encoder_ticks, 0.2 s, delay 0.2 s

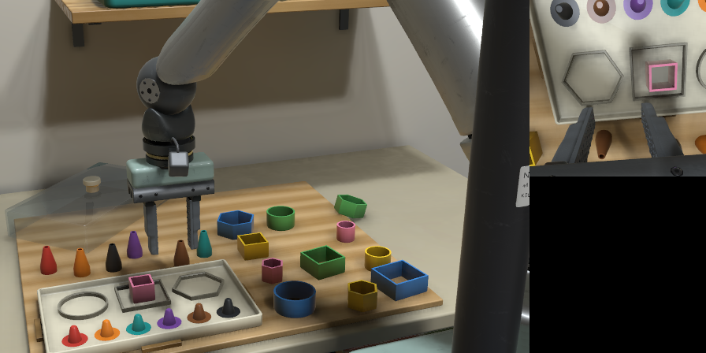R joints -32 29 6 107 -3 44 40, 433 300 83, 0 1 -100, 1 100 1, 45. Torso joints 515. Base. Camera -519 507 537, 88 -32 -35, -34 -94 0
1679,2380,2115,3266,2010,2547,2508,45,515,0,0,2048

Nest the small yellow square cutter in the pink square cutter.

1786,2377,2100,3291,2015,2528,2396,50,515,0,0,2048
